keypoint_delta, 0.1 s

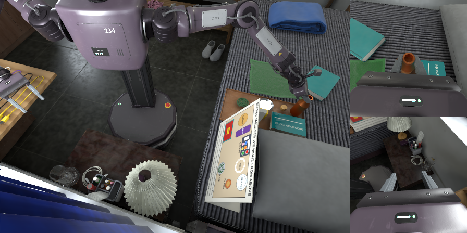R -600 618 437, 56 71 -43, -60 0 -80, 70. L 673 768 567, 71 67 -22, -30 0 -95, 32. Base. Camera 973, -1 86 51, 100 1 0

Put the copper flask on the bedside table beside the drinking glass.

R501500500 L501494501502500509496500490 B500500500
